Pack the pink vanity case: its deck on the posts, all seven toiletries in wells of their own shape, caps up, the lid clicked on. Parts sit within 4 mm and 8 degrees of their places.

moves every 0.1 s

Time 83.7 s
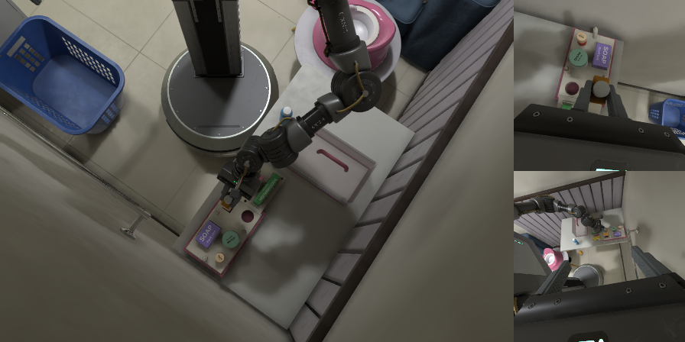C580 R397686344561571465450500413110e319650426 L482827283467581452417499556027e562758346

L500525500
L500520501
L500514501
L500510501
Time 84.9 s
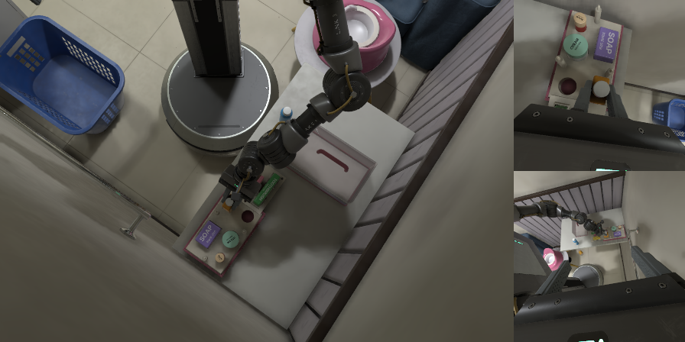C580 R397686344561571465450500413110e319650426 L483842283467581451417499556027e558764349

L500501501
hold
hold
L500501501501500500510
L500501501501500500509
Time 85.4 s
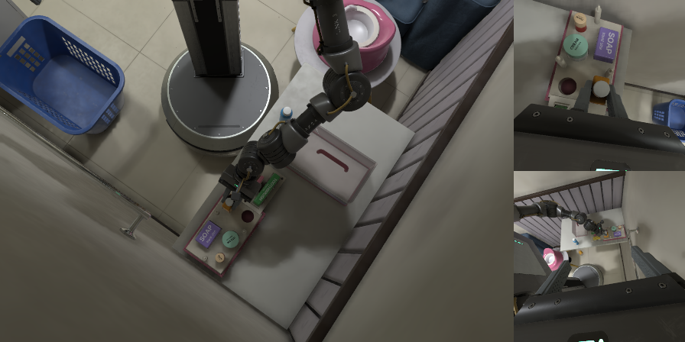C580 R397686344561571465450500413110e319650426 L482842283467581451417500556033e558764349

hold
hold
L501494501
L503483503
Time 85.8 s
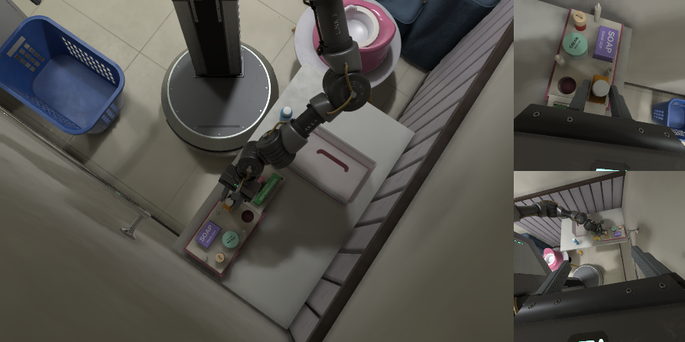C580 R397686344561571465450500413110e319650426 L482841283467581452417499556036e558764349

L506471506
L509464510
L518471516499500500500
L530487524499501501500
